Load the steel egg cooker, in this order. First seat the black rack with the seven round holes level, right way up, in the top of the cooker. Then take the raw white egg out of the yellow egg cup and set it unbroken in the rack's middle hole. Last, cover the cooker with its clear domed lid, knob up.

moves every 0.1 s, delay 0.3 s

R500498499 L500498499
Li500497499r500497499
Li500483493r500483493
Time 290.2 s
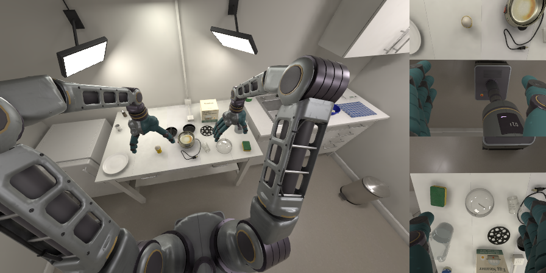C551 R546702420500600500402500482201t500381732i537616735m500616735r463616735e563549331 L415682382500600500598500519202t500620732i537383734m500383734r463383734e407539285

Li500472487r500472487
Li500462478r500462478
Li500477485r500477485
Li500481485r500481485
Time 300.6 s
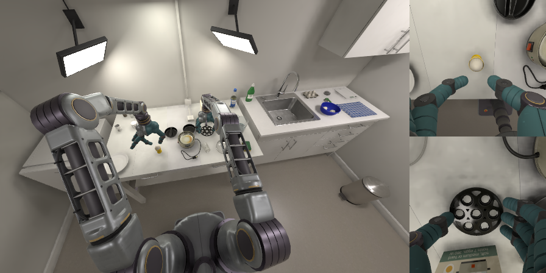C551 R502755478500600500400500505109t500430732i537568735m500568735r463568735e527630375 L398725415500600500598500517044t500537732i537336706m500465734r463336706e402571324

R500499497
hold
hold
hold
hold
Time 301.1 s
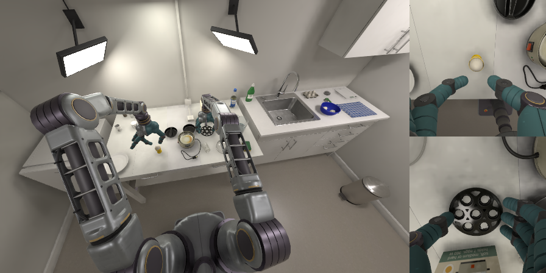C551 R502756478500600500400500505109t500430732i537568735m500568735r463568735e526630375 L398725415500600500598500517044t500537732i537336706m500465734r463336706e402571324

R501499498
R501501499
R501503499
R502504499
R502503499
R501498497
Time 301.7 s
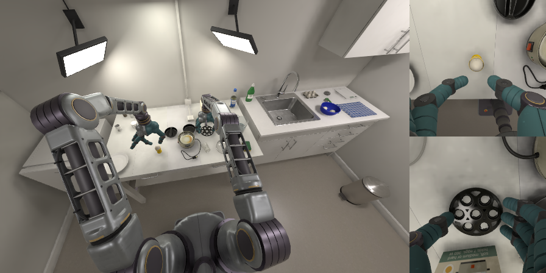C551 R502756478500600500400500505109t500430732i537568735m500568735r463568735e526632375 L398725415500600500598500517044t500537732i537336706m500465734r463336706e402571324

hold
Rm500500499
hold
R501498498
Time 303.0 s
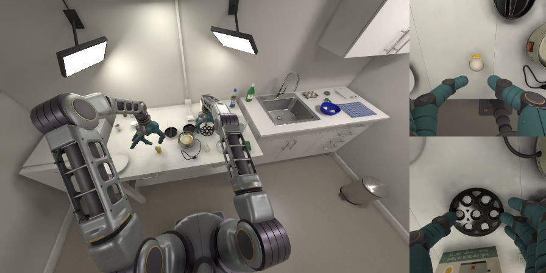C551 R502757478500600500400500505099t500438732i537583734m500565734r463583734e527631375 L398725415500600500598500517044t500537732i537336706m500465734r463336706e402571324

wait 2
R501498498
R501496498
R501494498
R501490498
R501485498
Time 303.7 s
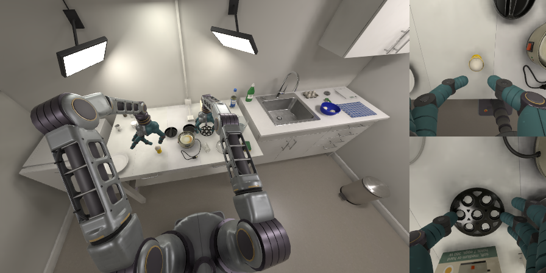C551 R502756478500600500400500505099t500438732i537588734m500565735r463588734e527631375 L398725415500600500598500517044t500537732i537336706m500465734r463336706e402571324

R501479497
R501471497
R500461497
R493451493
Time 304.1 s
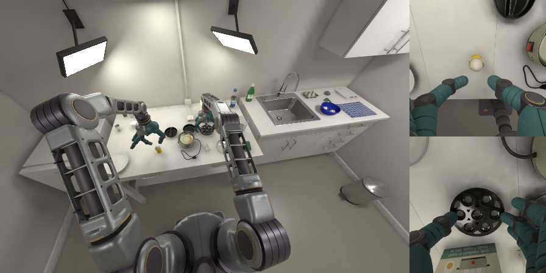C551 R502752478500600500400500505099t500438732i537588734m500565735r463588734e527627374 L398725415500600500598500517044t500537732i537336706m500465734r463336706e402571324

R483447488
R467459478
R455477470
R446493465499500500500
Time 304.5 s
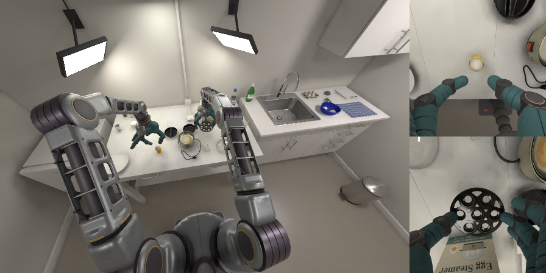C551 R499734476500600501400500505099t500438732i537588734m500565735r463588734e527612371 L398725415500600500598500517044t500537732i537336706m500465734r463336706e402571324

R445497465
R447499465
R449498467
R457498471
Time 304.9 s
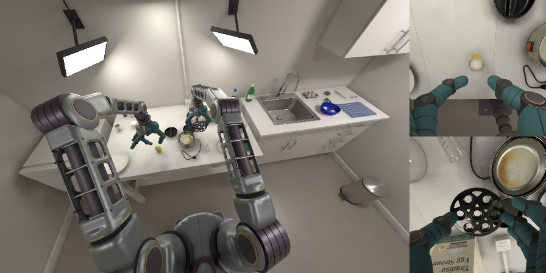C551 R479729464500600501400500505099t500438732i537588734m500565735r463588734e518599366 L398725415500600500598500517044t500537732i537336706m500465734r463336706e402571324

R465498477
R476499483
R483498488
R492498493 L502498499
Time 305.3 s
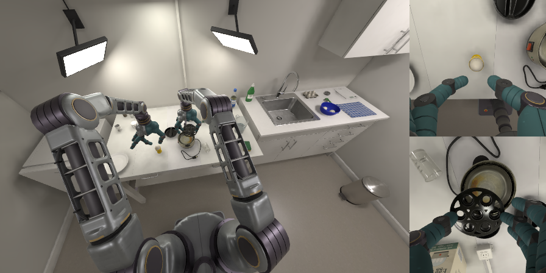C551 R461729453501600501400501505099t500438732i537588734m500565735r463588734e509595361 L398725415500600500598500517044t500537732i537336706m500465734r463336706e403571324

R498498496
hold
hold
hold
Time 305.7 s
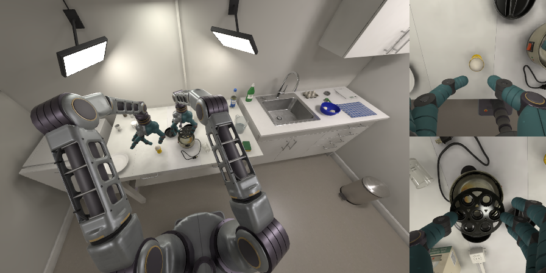C551 R456729449500600500400500505099t500438732i537588734m500565735r463588734e506594360 L398725415500600500598500517044t500537732i537336706m500465734r463336706e403571324

L501498499
R502498500
hold
hold
R502498499
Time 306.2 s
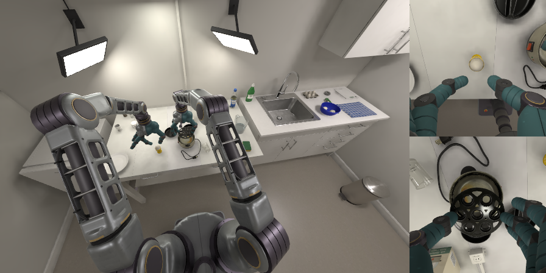C551 R456729449500600500400500505099t500438732i537588734m500565735r463588734e507594360 L398725415500600500598500517044t500537732i537336706m500465734r463336706e402571324

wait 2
R502503488
R502509479
R502512478
R502511486
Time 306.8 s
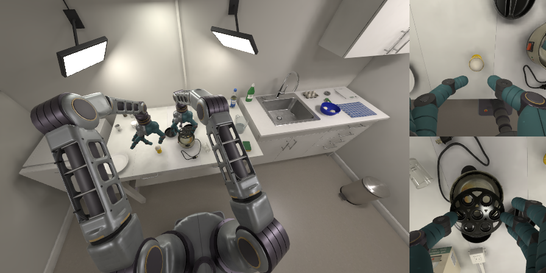C551 R456729450500600500400500505099t500438732i537588734m500565735r463588734e507594360 L398725415500600500598500517044t500537732i537336706m500465734r463336706e402571324

R502509494e493509502
R501509498e493512503
R501506499e496512504
R501504498
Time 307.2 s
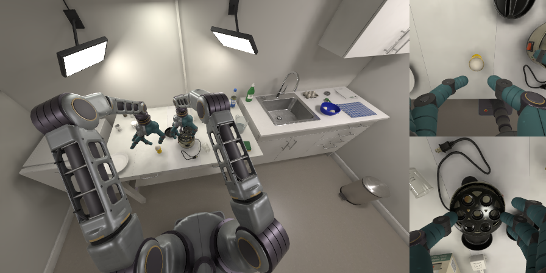C551 R456734443500600501400500505099t500438732i537588734m500565735r463588734e506591358 L398725415500600500598500517044t500537732i537336706m500465734r463336706e402571324

R502501498
hold
hold
hold
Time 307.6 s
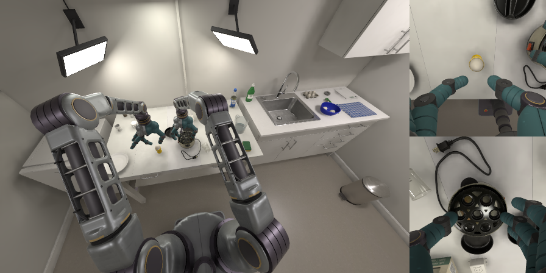C551 R456738442500600500400500505099t500438732i537588734m500565735r463588734e506592358 L398725415500600500598500517044t500537732i537336706m500465734r463336706e402571324

R501499499
R501501499
R501502499
R501503499
R501503499
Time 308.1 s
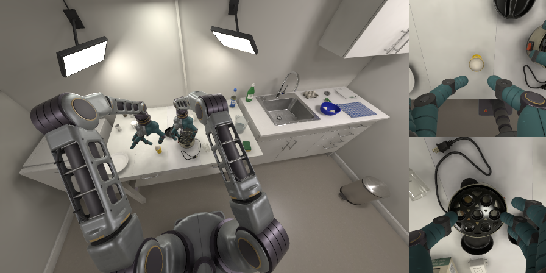C551 R456738442500600500400500505099t500438732i537588734m500565735r463588734e506593359 L398725415500600500598500517044t500537732i537336706m500465734r463336706e402571324

R501503499
R501502499
R501498499
hold
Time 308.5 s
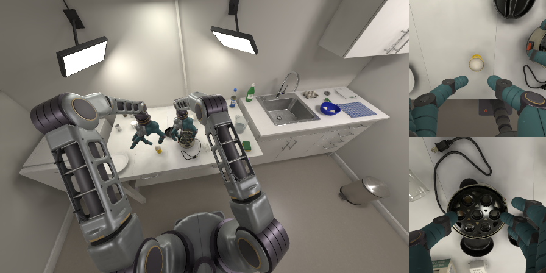C551 R456740442500600500400500505099t500438732i537588734m500565735r463588734e505594359 L398725415500600500598500517044t500537732i537336706m500465734r463336706e402571324

hold
hold
hold
hold
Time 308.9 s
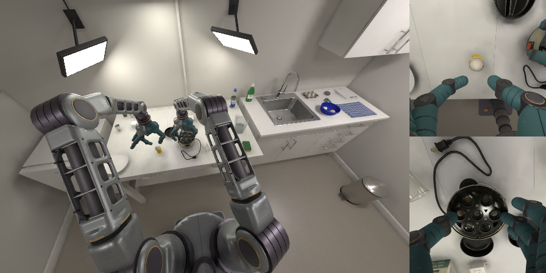C551 R456740442500600500400500505099t500438732i537588734m500565735r463588734e505594359 L398725415500600500598500517044t500537732i537336706m500465734r463336706e402571324

Rt500492500m500504500
Rt500487500m500507500
Rt500483499m500509500
Rt500481499m500512500
Rt500487499m500512500
Rt500490500
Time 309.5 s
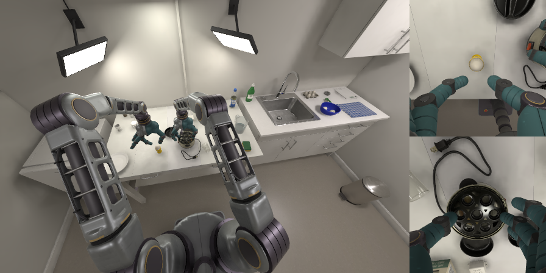C551 R456739443499600500400499505102t500435732i537588734m500565735r463588734e505593359 L398725415500600500598500517044t500537732i537336706m500465734r463336706e402571324

Rt500494501
Rt500498501m500512500
Rt500502502
Rt500505502
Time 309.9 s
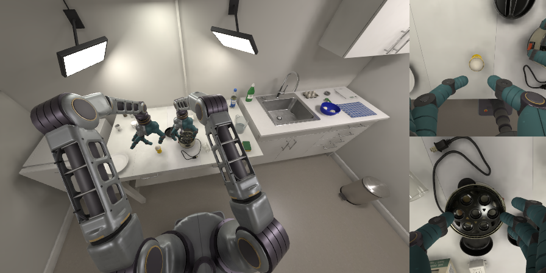C551 R456739443499600500400499505107t500430732i537588734m500565734r463588734e506593359 L398725415500600500598500517044t500537732i537336706m500465734r463336706e402571324

hold
Rt500500499m500501501
Rt500499497
R500499498m500499502
R501496498m500499502
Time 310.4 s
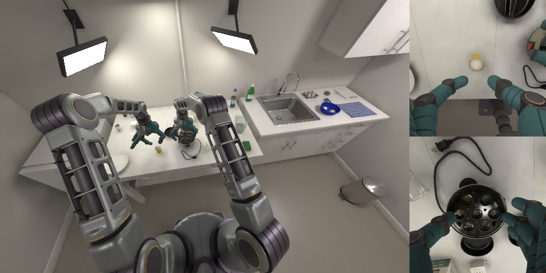C551 R456739443500600500400500505105t500435734i537588734m500568734r463588734e506593359 L398725415500600500598500517044t500537732i537336706m500465734r463336706e402571324

R501490498m500501501
R501489499t500499500m500502500
R501492499m500502499
Rm500502499
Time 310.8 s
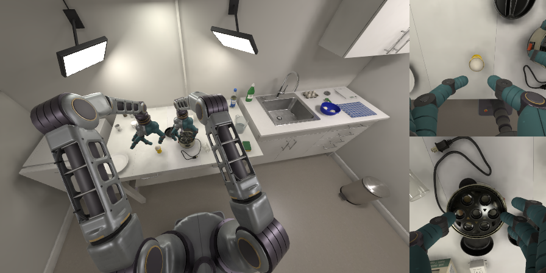C551 R456738442499600500400499505104t500434731i537588734m500567736r463588734e506592358 L398725415500600500598500517044t500537732i537336706m500465734r463336706e402571324

Rm500502499
R503496499t500489501i500487500m500507499r500487500 L501500500
R513481497t500483501i500493500m500512499r500493500 L499512503500500503500
R526465495500501500500t500479501i500501500m500516500r500501500 L497527506499500506500
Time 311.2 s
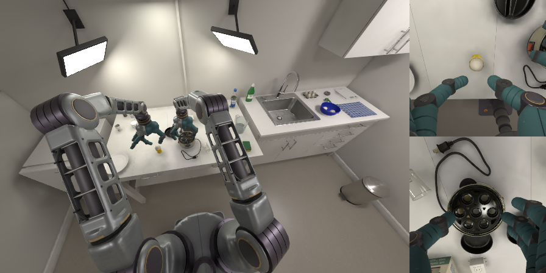C551 R456736442500600500400500505107t500433731i537588734m500569735r463588734e506592358 L398725415500600500598500517044t500537732i537336706m500465734r463336706e402571324

R545468494500503501500t500479500i500512500m500518500r500512500 L499532505
R561485492499504500500t500483500i500516500m500518500r500516500 L500526503500500503500
R570500490499505500500t500487500 L500518500
R570501489499505500500t500491500 L501514499
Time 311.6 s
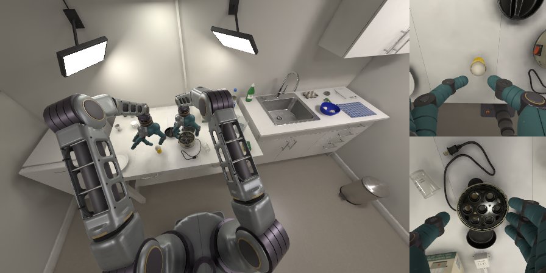C551 R465727441499600501400499506143t500414732i537586735m500585735r463586735e513582355 L397734417496600498598504517044t500537732i537336706m500465734r463336706e406577330

R570501489499505499500 L501510499
R569500490499505499500t500497500 L501506499
R568501490499506499500t500499500e531494499 L501503499
R568501490499506499500e530495499
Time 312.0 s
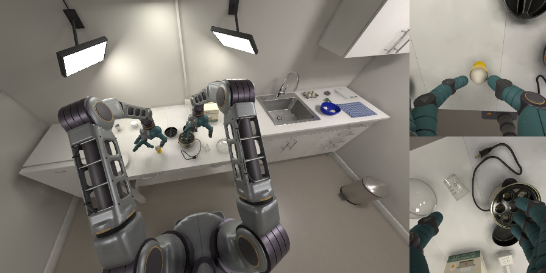C551 R492728438499600501401499513167t500401732i537596735m500597735r463596735e529573353 L396741417495600498598505517044t500537732i537336706m500465734r463336706e406581333

R567501489498505499500e530497499
R564501490499504499500e529498500
R555501491499504499500e524500500
R543501493499503499500
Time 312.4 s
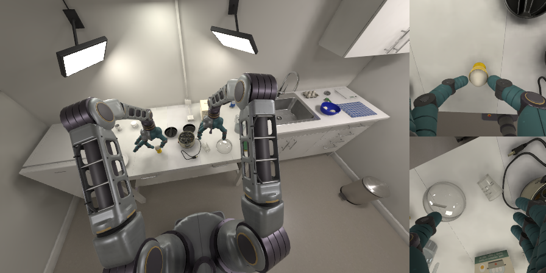C551 R519729434499600501402499520168t500400732i537596735m500597735r463596735e543568351 L396742417495600499598505517044t500537732i537336706m500465734r463336706e406581333

R531499495499503499500
R522499496
R512498497500501499500 L500498499
hold
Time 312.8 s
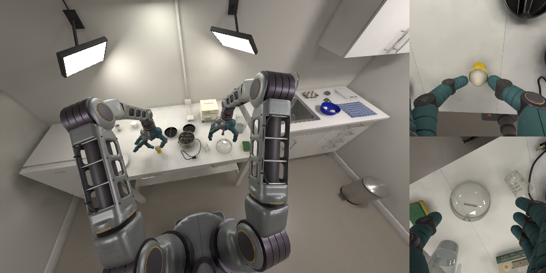C551 R538730432499600500403499524168t500400732i537596735m500597735r463596735e553566349 L396742417495600499598506517044t500537732i537336706m500465734r463336706e405581334

hold
R499499499
hold
hold
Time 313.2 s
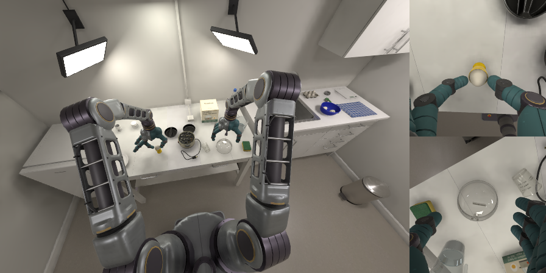C551 R541730431499600500403499525168t500400732i537596735m500597735r463596735e554566349 L396742417495600499598506517044t500537732i537336706m500465734r463336706e406581334

hold
R498498499 L499498498
hold
L499499499
hold
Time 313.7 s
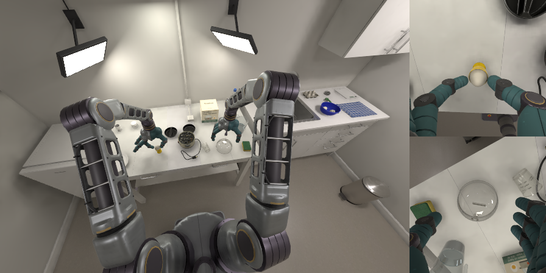C551 R541730431500600500403500525168t500400732i537596735m500597735r463596735e554566349 L396742417495600499598506517044t500537732i537336706m500465734r463336706e405581333

hold
L498498498
L497499498t500497499i500502502m500504499r500502502
L502499500t500498500i500499500m500501500r500499500
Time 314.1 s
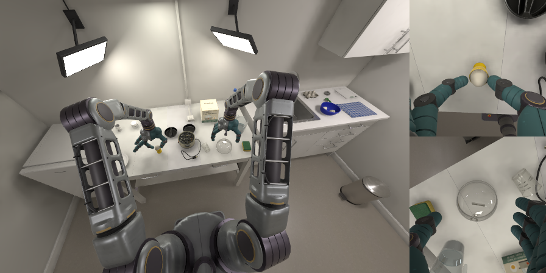C551 R541730431500600500403500525168t500400732i537596735m500597735r463596735e554566349 L396742417495600499598506517044t500537732i537336706m500465734r463336706e405581333

L509500501t500497499i500501501m500504499r500501501
L503499499t500494499i500507506m500509498r500507506
L493498497t500490498i500511509m500515496r500511509
L496497498t500491498i500510508r500510508
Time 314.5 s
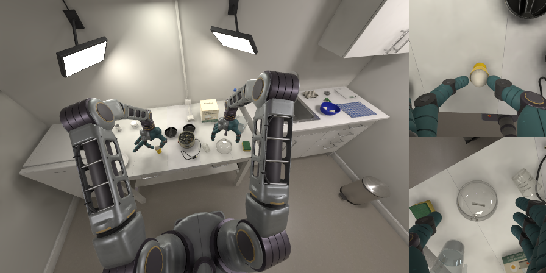C551 R541730431500600500403500525168t500400732i537596735m500597735r463596735e554566349 L397743418495600499598505517040t500536731i537336707m500467734r463336707e406581334

L506498500t500503501i500488489m500494502r500488489
R500498499 L504498500t500505502m500492503
L495499498t500506502i500483486m500491503r500483486
L497500498t500503501e496506502
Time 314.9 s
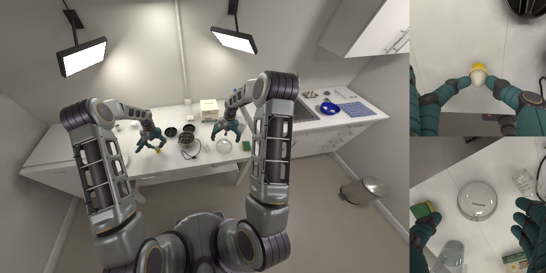C551 R541730431500600500403500525168t500400732i537596735m500597735r463596735e554566349 L396742418495600499598505517030t500531731i537351719m500473732r463351719e406581334

R499498499 L507499500i500494495m500499500r500494495e500506503
L504498499t500500499i500499499m500502499r500499499e500505503
R500499498 L494497498i500501501r500501501e497505502
L496498499e498505502
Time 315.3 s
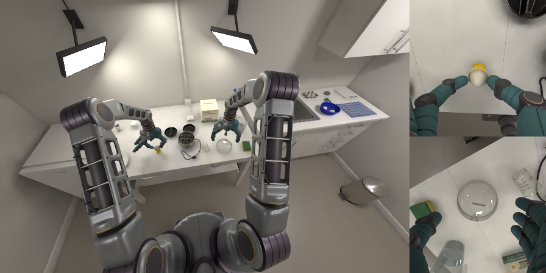C551 R541730431500600500403500525168t500400732i537596735m500597735r463596735e554566349 L396743417495600499598505517043t500536732i537335706m500465735r463335706e406581334

R500498498 L506499500i500499499r500499499e503505504
R500498499 L504499499e502505504
L495498498e497505502
L497498498m500501500e498505502
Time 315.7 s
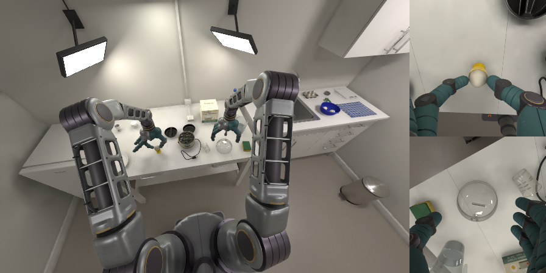C551 R541730431500600500403500525168t500400732i537596735m500597735r463596735e554566349 L396742418495600499598505517041t500536731i537336707m500466734r463336707e406581334

R499498499 L506499500i500498498r500498498e503505504
R500498499 L503498500e502505504
L494498498e497505502
L497498498i500497497r500497497e498505502
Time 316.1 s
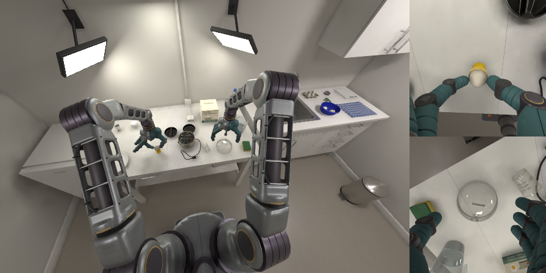C551 R541730431500600500403500525168t500400732i537596735m500597735r463596735e554566349 L396742418495600499598505517041t500536731i537338708m500467734r463338708e406581334

R499498499 L507499500e503505504
L504499499e502505504
R500498499 L494498498i500496496r500496496e497505502
L496498498e498505502
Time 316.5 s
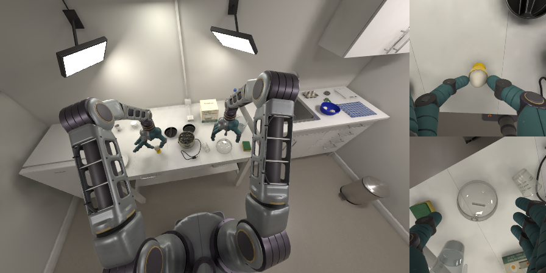C551 R541730431500600500403500525168t500400732i537596735m500597735r463596735e554566349 L396742418495600499598505517041t500536731i537339709m500467734r463339709e406581334

L507499500e503505504
R500498499 L507499500e503505505
L500498499e500505503
L495498498e498505502
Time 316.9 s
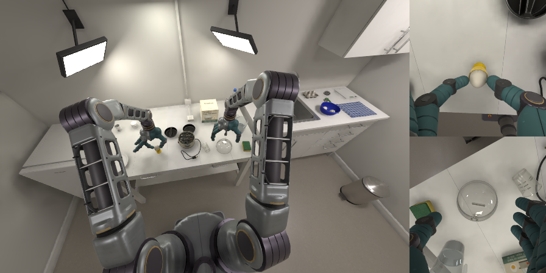C551 R541730431500600500403500525168t500400732i537596735m500597735r463596735e554566349 L396742418495600499598505517041t500536731i537339709m500467735r463339709e406581334

Le498505502
R500498499
hold
hold
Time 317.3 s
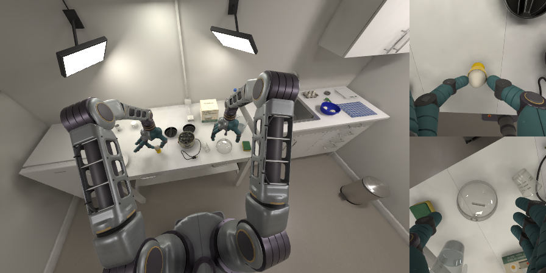C551 R541730431500600500403500525168t500400732i537596735m500597735r463596735e554566349 L396743417495600499598506517041t500536731i537339710m500467735r463339710e405581334

L497498499500499501500
L494498498
L500498499
L506498500
L502498499
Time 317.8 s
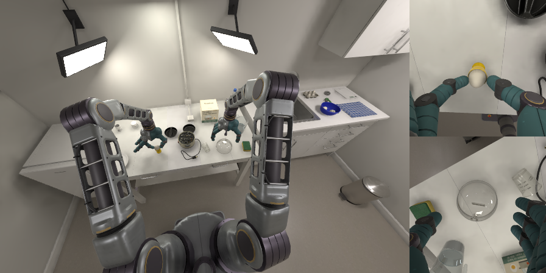C551 R541730431500600500403500525168t500400732i537596735m500597735r463596735e554566349 L395743417494600499598506518041t500536731i537339710m500467735r463339710e405582334

L493498498
L497498498
R499498498 L506499500
L503499499t500499500
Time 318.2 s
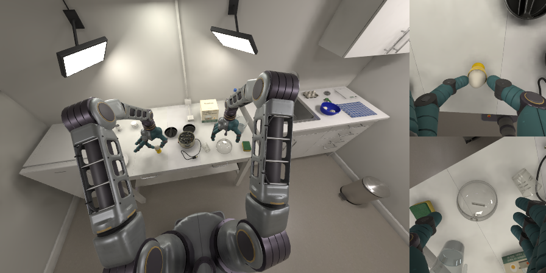C551 R541730431500600500403500525168t500400732i537596735m500597735r463596735e554566349 L395742417493600499598507518041t500536731i537339710m500467735r463339710e405581334

R500498499 L494498498
L497498499
L507498500
L507499500
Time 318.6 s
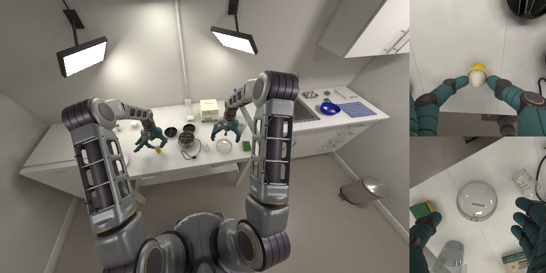C551 R540730431500600500403500525168t500400732i537596735m500597735r463596735e553566349 L395743417493600499598507518040t500536731i537339710m500467735r463339710e405581334

R500499499 L499498499
hold
L497498498
hold
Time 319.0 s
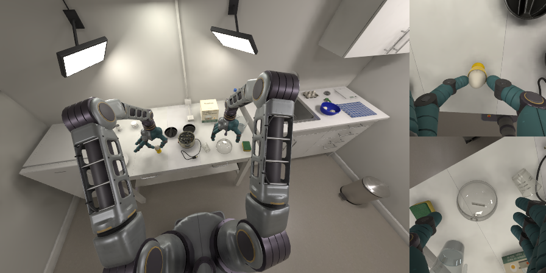C551 R541730431500600500403500525168t500400732i537596735m500597735r463596735e554566349 L396742418494600499598507518040t500535731i537339710m500467735r463339710e406581334

hold
L498498498501500500500
L497498498
L502498499
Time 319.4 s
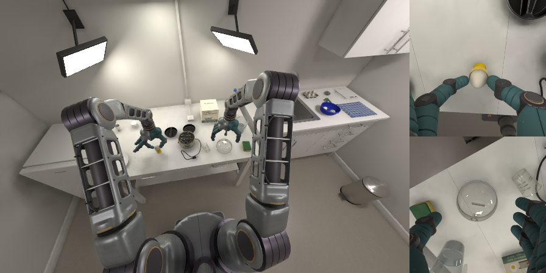C551 R541730431500600500403500525168t500400732i537596735m500597735r463596735e554566349 L395742417494600499598506518040t500535731i537339710m500467735r463339710e406581334

L507499500500500499500
L502499499
L493498498
L497498499
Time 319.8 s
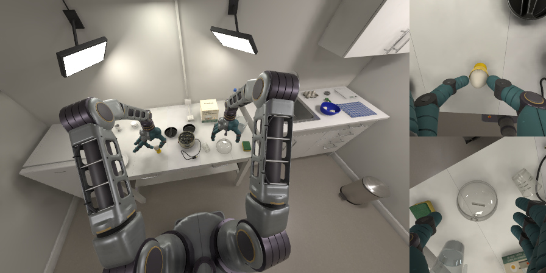C551 R541730431500600500403500525168t500400732i537596735m500597735r463596735e554566349 L395742418494600500598506518040t500535731i537339710m500467735r463339710e406581334

L506499500
L504499499e499506503
L495498497
L497498498
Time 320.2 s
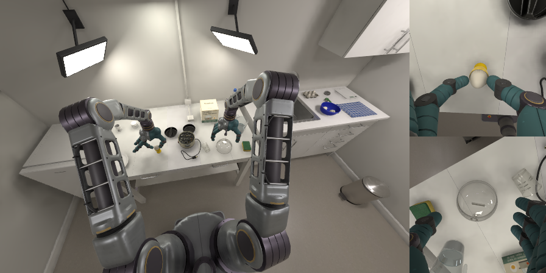C551 R541730431500600500403500525168t500400732i537596735m500597735r463596735e554566349 L395742418495600500598505518040t500535731i537339710m500467735r463339710e406581334

L505498500
L503498500
L494498498
L497499498
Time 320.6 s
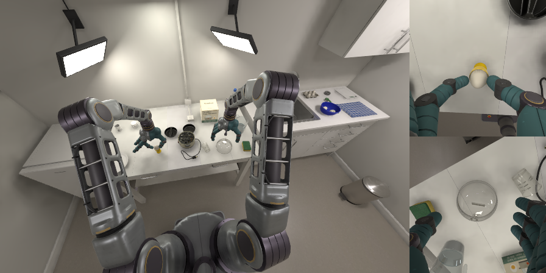C551 R541730431500600500403500525168t500400732i537596735m500597735r463596735e554566349 L395742417495600500598505518040t500535731i537339710m500467735r463339710e405581333

L505499500
L503498499
L495498498
L498498498
